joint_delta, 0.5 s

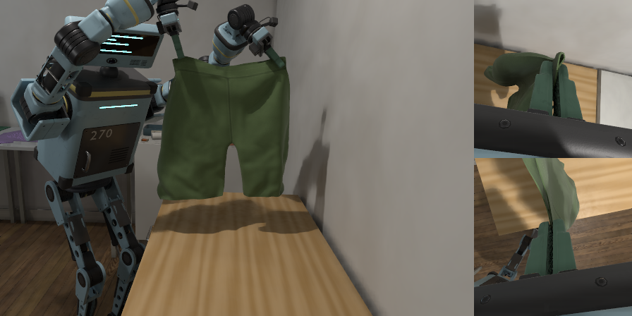R joints 152 4 -71 60 -73 109 26, 467 9 1378, 25 18 -95, 64 -77 2, 3. L joints 137 10 -59 38 46 -94 -121, 716 225 1369, 69 19 -70, 53 -79 31, 4. Torso joints 437. Base. Camera 1329 -859 1370, -56 79 -26, 81 59 6

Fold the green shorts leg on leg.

R500499500499500500500502 L499501500501500501500501 B436575500
